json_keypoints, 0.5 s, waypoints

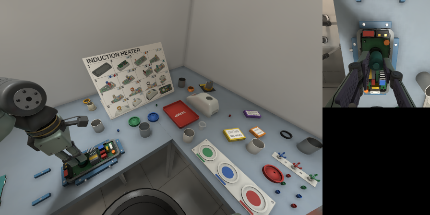R 500 179 79, 0 0 -100, 96 26 0, 24. Base. Camera 234 -27 468, 69 -24 -68, -32 -95 0
{"arm": {"points": [500.0, 179.6, 198.8, 478.4, 173.4, 78.9, 521.2, 185.1, 78.8]}, "base": [0.0, 0.0, 0.000]}

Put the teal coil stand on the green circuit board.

{"arm": {"points": [497.4, 181.8, 191.5, 477.2, 176.0, 71.5, 517.2, 186.9, 71.4]}, "base": [-0.1, -0.1, 0.000]}
